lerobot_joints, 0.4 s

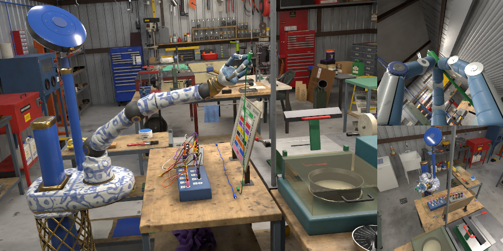R joints -143 -51 -127 43 -163 48 -71, 756 -341 1537, 57 -64 51, 34 -38 -86, 6, tips 0 -17 147, 9 0 143, -8 0 143. Torso joints 580. Base. Camera 471 -1662 1685, 3 96 -27, 100 -6 -7
{"j1.pos": -143.3, "j2.pos": -50.7, "j3.pos": -127.1, "j4.pos": 43.5, "j5.pos": -163.3, "j6.pos": 48.0, "j7.pos": -71.4, "grip.pos": 5, "thumb_x.pos": 0.0, "thumb_y.pos": -17.3, "thumb_z.pos": 146.6, "index_x.pos": 8.5, "index_y.pos": 0.0, "index_z.pos": 143.4, "middle_x.pos": -7.9, "middle_y.pos": 0.0, "middle_z.pos": 142.7, "t1.pos": 579.6, "forward.pos": 0.0, "left.pos": 0.0, "turn_left.pos": 0.0}

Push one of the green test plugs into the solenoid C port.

{"j1.pos": -144.9, "j2.pos": -51.6, "j3.pos": -127.4, "j4.pos": 39.4, "j5.pos": -164.2, "j6.pos": 46.1, "j7.pos": -72.0, "grip.pos": 4, "thumb_x.pos": 0.0, "thumb_y.pos": -16.5, "thumb_z.pos": 146.3, "index_x.pos": -8.3, "index_y.pos": -2.6, "index_z.pos": 134.3, "middle_x.pos": 8.1, "middle_y.pos": -2.5, "middle_z.pos": 133.7, "t1.pos": 579.6, "forward.pos": 0.0, "left.pos": 0.0, "turn_left.pos": 0.0}
